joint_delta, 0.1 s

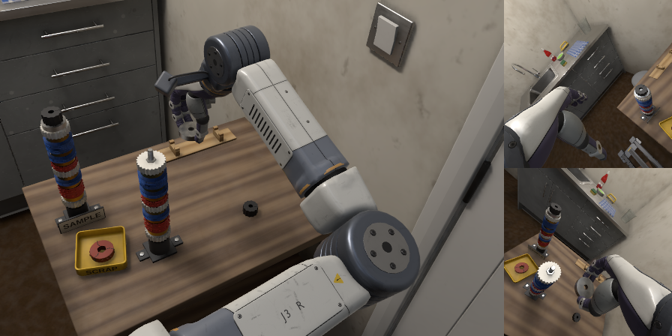R joints 72 70 -52 95 84 -74 2, 575 -395 304, 0 0 -100, 94 35 0, 35, tips 15 22 124, 24 72 125, 6 72 125, -10 42 56, -22 42 51. L joints 101 11 -70 78 62 -97 60, 625 -8 418, 0 0 -100, -100 0 0, 96, tips 15 12 123, 21 -106 124, 4 -106 125, -13 -107 122, -28 -104 102. Torso joints 650. Base. Camera -76 -297 828, 69 -23 -68, -25 -97 7

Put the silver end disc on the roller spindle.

R507487501546508486518485t501516496i499491498m500492497r500500501l500500500 L501500501500500500500500 T499 B500500500
